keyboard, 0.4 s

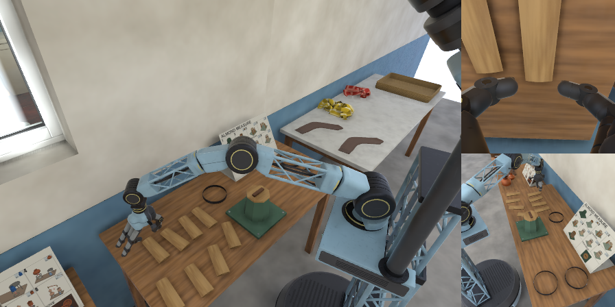R -367 1070 822, 1 100 1, -73 1 -69, 52, tips 0 -39 161, 30 124 157, 0 36 163, -30 122 159. Base. Camera 1130, 1 59 81, 100 -2 0

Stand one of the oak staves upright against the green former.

> a3 f3 s2 q2
